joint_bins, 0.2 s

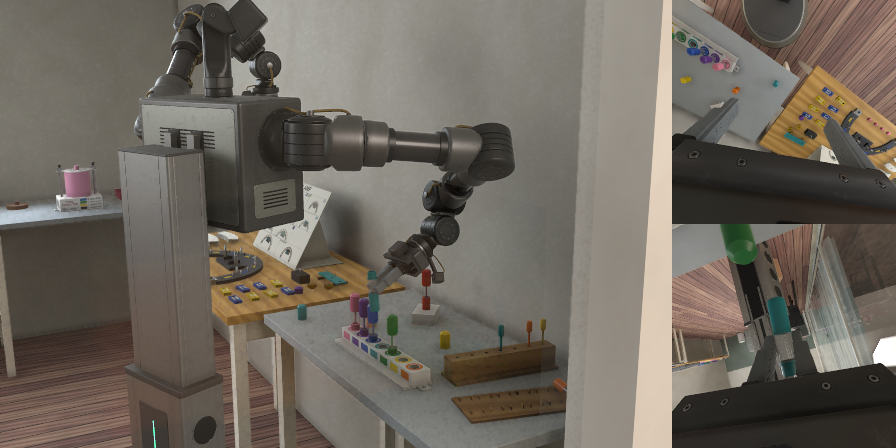R joints 87 42 -123 109 -66 44 -4, 266 -266 211, -80 28 -53, -37 -92 8, 22. L joints 136 28 -93 138 -69 41 -154, 331 160 501, 0 0 -100, 0 100 0, 110. Torso joints 924. Base. Camera -1040 -1374 734, 71 67 -21, 68 -73 -2

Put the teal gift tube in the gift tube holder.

118 106 123 92 129 143 101 46 128 128 128 128 128 128 128 255 128 128 128 128
